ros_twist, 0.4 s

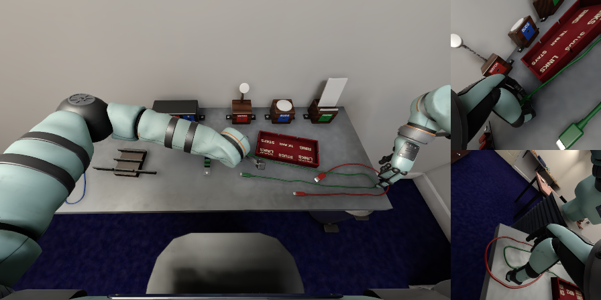R 347 -448 52, 0 0 -100, -86 51 0, 49, tips 13 -3 104, 13 81 105, 5 36 63. L 436 -57 0, -6 -5 -100, -97 24 5, 1, tips 15 -31 88, 15 -53 91, 5 -37 58. Base. Head 0 50. Camera 154 -2 514, 51 0 -86, 0 -100 0

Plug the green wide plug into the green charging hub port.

right_twist: {linear: {x: 0.000, y: 0.000, z: 0.000}, angular: {x: 0.00, y: 0.00, z: 0.00}}
right_gripper: {position: 0.049}
right_thumb: {thumb_x: 0.000, thumb_y: 0.000, thumb_z: 0.000}
right_index: {index_x: 0.000, index_y: 0.000, index_z: 0.000}
right_middle: {middle_x: 0.000, middle_y: 0.000, middle_z: 0.000}
left_twist: {linear: {x: 0.000, y: 0.000, z: 0.037}, angular: {x: 0.00, y: 0.00, z: 0.00}}
left_gripper: {position: 0.000}
left_thumb: {thumb_x: 0.000, thumb_y: 0.000, thumb_z: 0.000}
left_index: {index_x: 0.001, index_y: 0.002, index_z: -0.006}
left_middle: {middle_x: 0.000, middle_y: 0.000, middle_z: -0.004}
cmd_vel: {linear: {x: 0.000, y: 0.000}, angular: {z: 0.000}}
head: {pan: 0.00, tilt: 0.00}
